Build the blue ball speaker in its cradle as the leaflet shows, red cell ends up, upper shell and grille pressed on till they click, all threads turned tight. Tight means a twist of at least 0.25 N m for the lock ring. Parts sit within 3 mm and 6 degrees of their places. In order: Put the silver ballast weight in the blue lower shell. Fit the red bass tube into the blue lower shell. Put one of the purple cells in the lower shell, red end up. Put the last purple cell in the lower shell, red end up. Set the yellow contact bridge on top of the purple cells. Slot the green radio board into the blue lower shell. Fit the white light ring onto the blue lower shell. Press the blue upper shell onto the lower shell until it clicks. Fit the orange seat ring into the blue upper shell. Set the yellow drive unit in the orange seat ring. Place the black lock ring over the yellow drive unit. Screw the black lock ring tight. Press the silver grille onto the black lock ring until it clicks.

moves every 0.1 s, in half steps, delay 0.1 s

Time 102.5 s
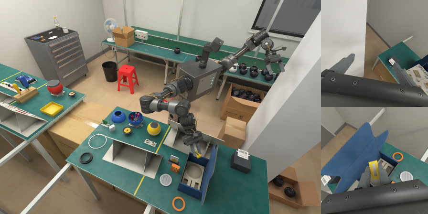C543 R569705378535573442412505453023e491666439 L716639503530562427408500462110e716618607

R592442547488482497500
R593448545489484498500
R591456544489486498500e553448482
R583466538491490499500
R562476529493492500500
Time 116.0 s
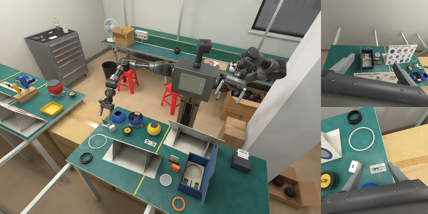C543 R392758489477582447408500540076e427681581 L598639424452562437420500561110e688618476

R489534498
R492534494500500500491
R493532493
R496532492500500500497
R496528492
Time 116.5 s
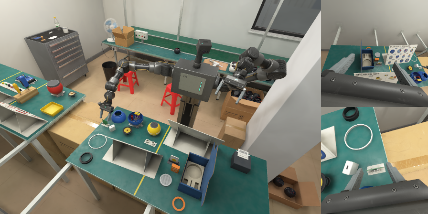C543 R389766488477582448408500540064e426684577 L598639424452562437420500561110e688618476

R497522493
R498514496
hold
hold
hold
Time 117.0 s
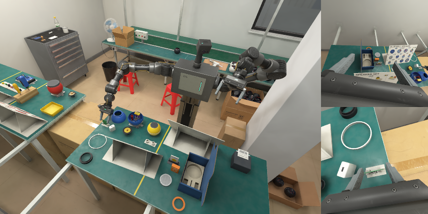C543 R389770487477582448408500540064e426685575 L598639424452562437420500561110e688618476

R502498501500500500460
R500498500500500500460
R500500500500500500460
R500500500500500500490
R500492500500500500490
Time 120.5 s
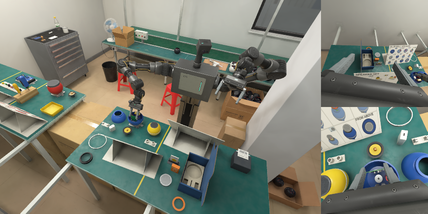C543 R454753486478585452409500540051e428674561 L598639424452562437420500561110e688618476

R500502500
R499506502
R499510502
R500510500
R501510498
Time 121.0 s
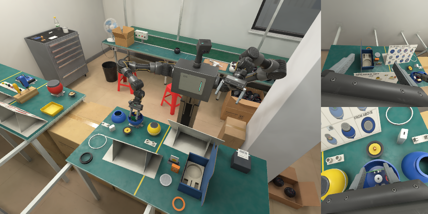C543 R454755487478585452409500540051e428675561 L598639424452562437420500561110e688618476

R501508498
hold
hold
hold
R500506500
R500514500
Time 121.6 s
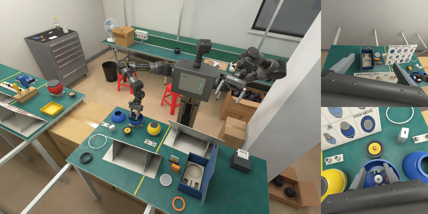C543 R454756486478585452409499540051e428676561 L598639424452562437420500561110e688618476

R500522500
R500524500
R502522501
R502518501500500500510
R502512501500500500508
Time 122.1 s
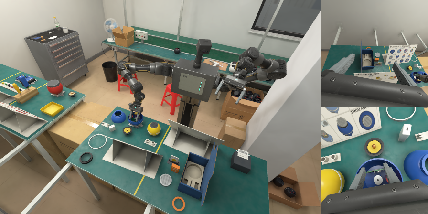C543 R454761487478585452409499540051e428679560 L598639424452562437420500561110e688618476

hold
R500500500
R500496500
R500484500e502484501
R498468499
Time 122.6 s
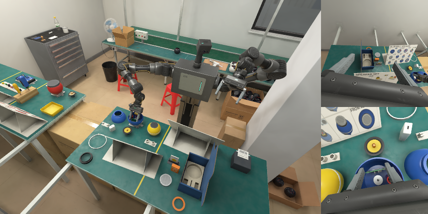C543 R454761487478585452409499540059e428678560 L598639424452562437420500561110e688618476

R492450497
R481444492500502500500
R447462479497508501500
R414490467494514501491
R394514461493518503500
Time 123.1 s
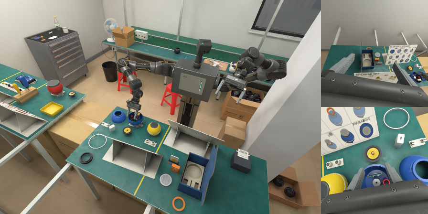C543 R442752482475584452411500546053e428675564 L599639424452562437420500561110e688618476

R388518459493520503481e498512499
R389520457492522504500
R389518457491524506491
R392520459493526507500
R391522461493526507500
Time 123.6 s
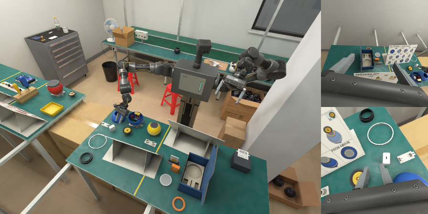C543 R416757472463580453422500562031e428678561 L598639424452562437420500561110e688618476

R391526461493524507500
R391530461493524507500
R392532459494522506500
R397532460494522506497e516524436
R406532461496518507500e517524432
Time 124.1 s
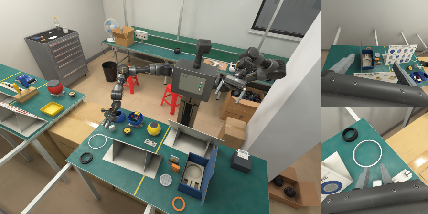C543 R392764463452577457433501575031e430684549 L598639424452562437420500561110e688618476

R418528464496514507500
R438524473497510505500
R461516483
R481510492
hold
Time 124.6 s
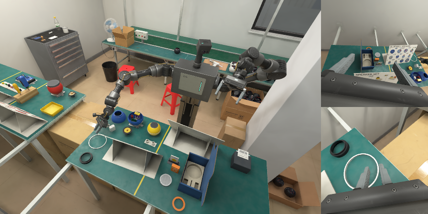C543 R379769457447575459439500579028e434689538 L598639424452562438420500561110e688618476

hold
hold
hold
R493512500500502500500
R487524498500502500496
R485532497
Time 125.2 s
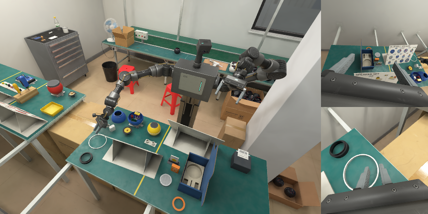C543 R378770457447574460440500580028e435691537 L598639424452562437420500561110e688618476

R486532496500500500492
R489532495
R490530493500500500497
R493528493
R493522496
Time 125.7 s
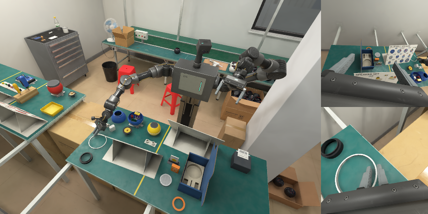C543 R375779455447575460440500580017e438697532 L598639424452562437420500561110e688618476

hold
R497504501499500502500
hold
R500500500500500500483
hold
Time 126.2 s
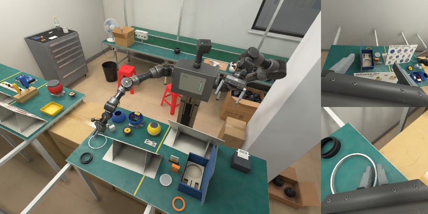C543 R374780455447574460440500580017e438699531 L598639424452562437420500561110e688618476

hold
hold
R500488500
R500470500
R502446504
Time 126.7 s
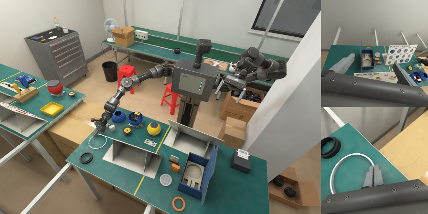C543 R374779455447574460440500580002e438697532 L598639424452562438420500561110e688618476

R506430506499498502500
R522422517497494501500
R544422534494488501500
R567426547493482503500
R583430548493478503500
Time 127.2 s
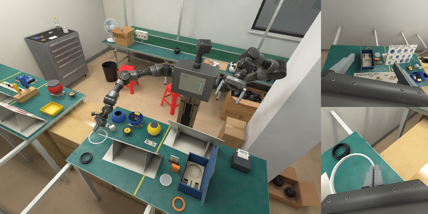C543 R380762459448573455436501577002e430685549 L598639423452562438420500561110e688618476

R596438540493476503500e479466599
R604448524493474503500e488474579
R614458506493472503500e494482556
R618466492494470501500
R621474484494470501500
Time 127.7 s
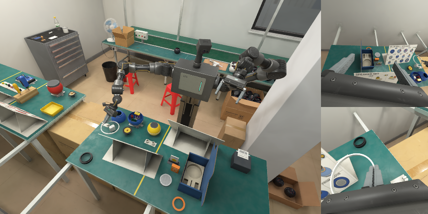C543 R407748466458568440420503559002e427679567 L598639424452562438420500561110e688618476

R620478479494470501500
R622480476494468501500
R620482475496468502500e502490482
R621482473498470503500e504488469
R623482471498472503500e506486458
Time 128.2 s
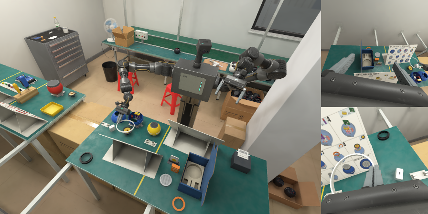C543 R436742460473564428407503537002e427677564 L598639424452562437420500561110e688618476

R620484475499472502500e508484452
R622482476499474502500
R615482478501476503500
R607482480501480503500
R588486484502484501500
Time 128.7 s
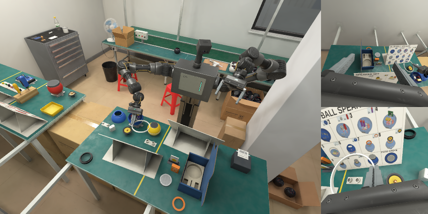C543 R462739455486564424402501519002e430673551 L598639424452562437420500561110e688618476

R564488490502490501500
R536492497
R514496500500498500500
hold
hold
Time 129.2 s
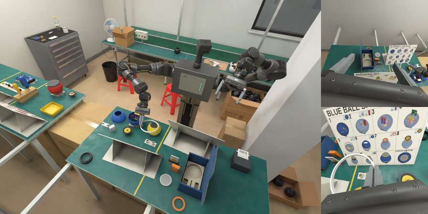C543 R473737454490564424401500513002e433671544 L598639424452562437420500561110e688618476

hold
B500500499
B500500492
B500500480
B500500465
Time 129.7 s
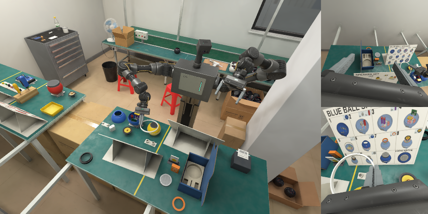C543 R472737455489564424401500514002e432671548 L597639423451562438421500562110e686618474

R495500504 L493498503 B500500451
B500500439
R495500504 L493500503 B500500431
B500500427
B500500424
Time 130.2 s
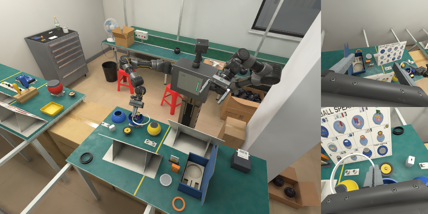C543 R451737481474564428406500534002e432671584 L567639425440562449435500576110e662618454

B500500426
B500500430
B500500436
B500500446
B500500459
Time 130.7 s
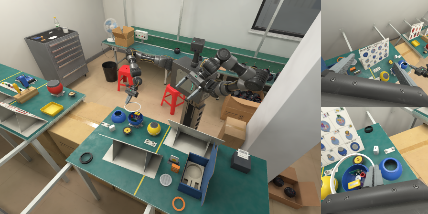C543 R434737519457564436417500556002e441671621 L532639435429562466457500590110e633618440

L504498498 B500500473
R503500495 L505500496 B500500488
L506500494
hold
R501498498
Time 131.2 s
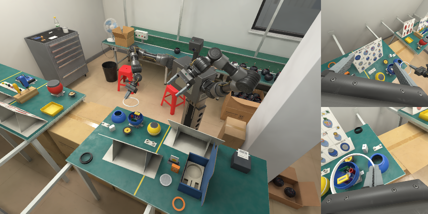C543 R432737529453564440421500562002e443671628 L523639439427562471463500593110e627618438

hold
hold
R500500500
hold
hold
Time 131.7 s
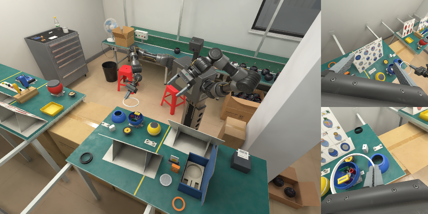C543 R432737529453564439421500562002e443671627 L524639439427562471463500593110e627618438

R511512481503502499500
R522526460504504498500
R534542434509508494500
R543550418513510492500
R545556415514510490500e507490339
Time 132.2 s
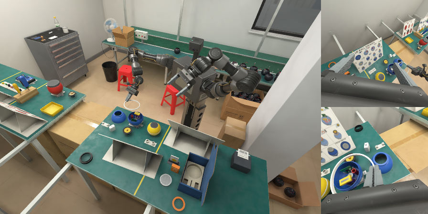C543 R436742520453567443423500564002e441670606 L524639439427562471463500593110e627618438

R543554425511508491500
R532544449507506493500
R519530472503502495500
R508516488
hold
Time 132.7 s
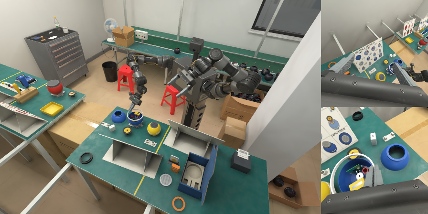C543 R444753506454574451427500568002e444672585 L524639438427562471463500593110e627618438

R503500499500500500500
hold
hold
hold
R497504501
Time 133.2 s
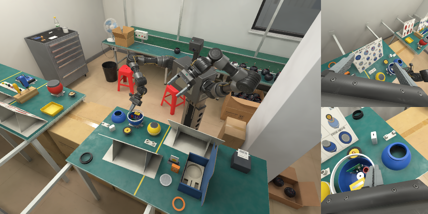C543 R444753506454574451427500568002e444672585 L524639438427562471463500593110e627618438

R496510502
R496512502
R499510502
R500508500
R500508500
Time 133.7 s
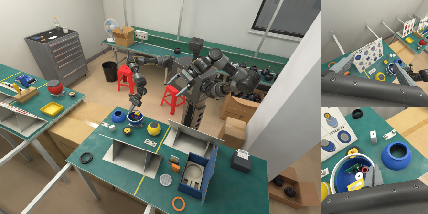C543 R444756506454574451427500568002e444674585 L524639439427562471463500593110e627618438

R500510500
R500510500502500501500
R500508500505500503500
R500502500507500507500
R500500500509500508500
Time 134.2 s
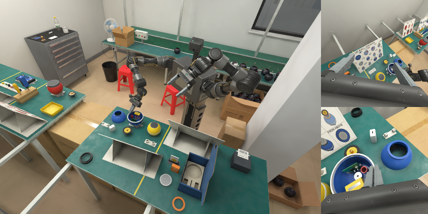C543 R444758506453575452427498568002e444674583 L524639439427562471463500593110e627618438

R503498499506500506500
hold
R500500500502500501500
R499500502
hold
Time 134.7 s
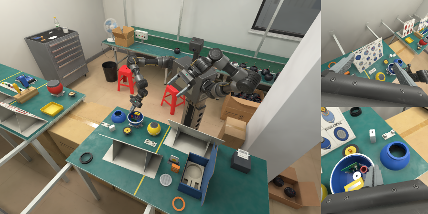C543 R444758506451574455427492568002e445674580 L524639439427562471463500593110e627618438

hold
R500500500500500500511
hold
R500500500
hold
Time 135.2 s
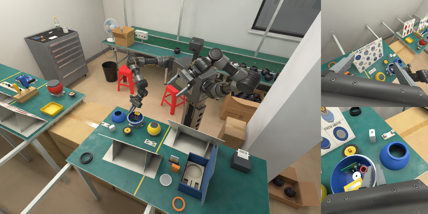C543 R444758506451575455427492568013e445674580 L524639439427562471463500593110e627618438

hold
hold
R500492500
R500478500
R492458504499502502506
R477442509496504502500e501456520
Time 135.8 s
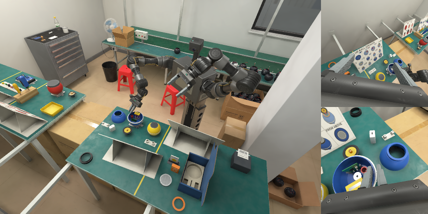C543 R444754506450574455427492568013e445671580 L524639438427562471463500593110e627618438

R450452514492510504540
R421486522487516506540
R403522527484520506540
R403538527482520505540
R422538520485514504540
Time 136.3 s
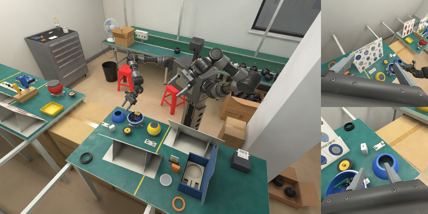C543 R424753511441567455438498578077e442673592 L523639439427562471463500593110e627618438

R451528513489508505536
R475516505493504503500
hold
hold
hold
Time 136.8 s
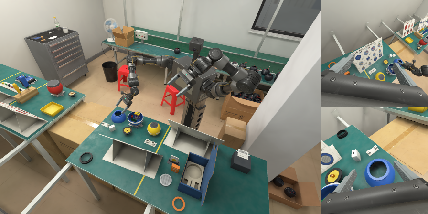C543 R419756512439564454440500580106e441679597 L524639438427562471463500593110e627618438

R500502500
hold
hold
R496512499
R488524499500500500495
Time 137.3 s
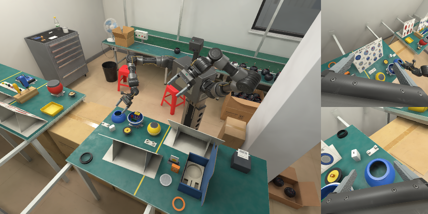C543 R418757512439564454440500580106e441679597 L524639439427562471463500593110e627618438

R484534499e502514497
R483532496500500500491e498514492
R486530493
R488530492500500500497
R491526492
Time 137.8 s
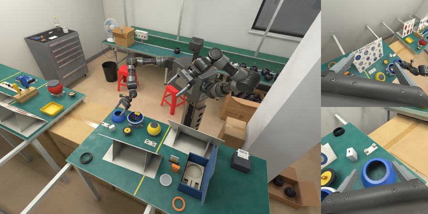C543 R415764511439564454440500580094e441684596 L524639439427562471463500593110e627618438

R493522493
R495512497
hold
hold
R499500502500500500460
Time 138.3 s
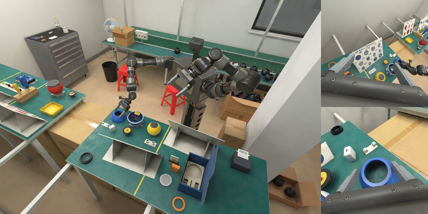C543 R414767510439564454440500580094e441686595 L524639439427562471463500593110e627618438

R500500500500500500460
R500500500500500500460
R500500500500500500460
R500498500500500500490
R500482500500500500490
R500460500500500500490
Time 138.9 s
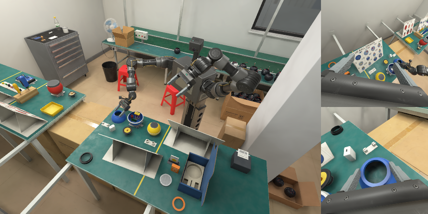C543 R414766510439564454440500580081e441685595 L524639439427562471463500593110e627618438

R500436500
R503422499
R513408494499496497500e503438507
R531400487498492496500e506432506
R552406477498486496500e509432501
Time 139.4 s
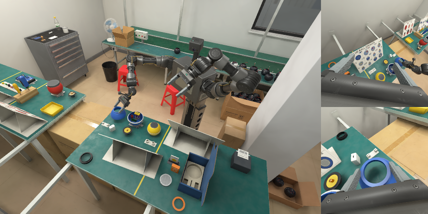C543 R415750509441565452438501579081e442673598 L524639439427562471463500593110e627618438

R572420471499482497500e510444492
R589444463499478497500e511456476
R602464460500476500500
R608488457502474501500
R609506460501474503500
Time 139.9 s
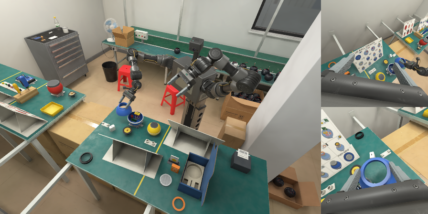C543 R435735501450565443426503567081e444663592 L524639439427562471463500593110e627618438

R600518461501478503500
R586524468501480503500
R562522479501486503500
R539520488501492503500
R518512495
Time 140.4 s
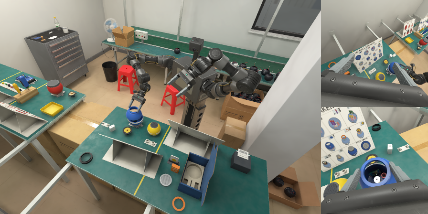C543 R456739494458565436416500555081e446666580 L524639438427562471463500593110e627618438

hold
hold
hold
R499504502
R498510503
R498512503
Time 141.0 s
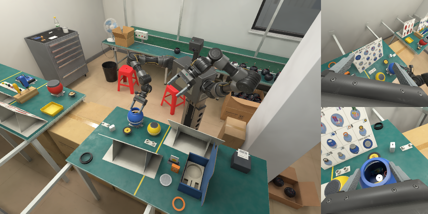C543 R457741494458564436416500554081e446667580 L524639439427562471463500593110e627618438

R498510503498500499500
R499508502e498504503
R499508502
R500508500
R500510500
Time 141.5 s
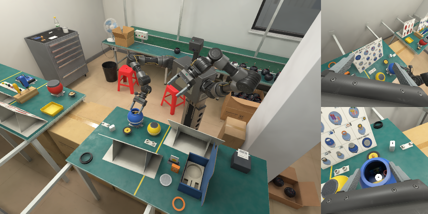C543 R456744494459564435416501554081e446669580 L524639439427562471463500593110e627618438

R500508500
R500508500
hold
hold
hold
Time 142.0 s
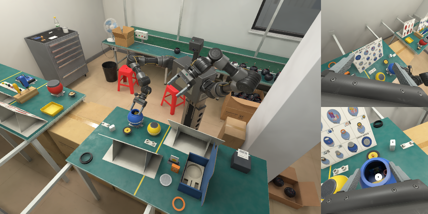C543 R456745494459564435416501554081e445671580 L524639439427562471463500593110e627618438

R498506499
R498512499
R497518498
R496524495
R494528494
R494532494
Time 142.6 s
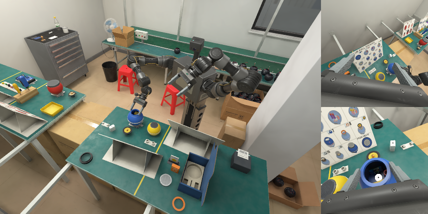C543 R456746494458562434416500554081e445672581 L525639440427561471463500593110e627618438

hold
R494528494
R495524497
R497516498
R498508499
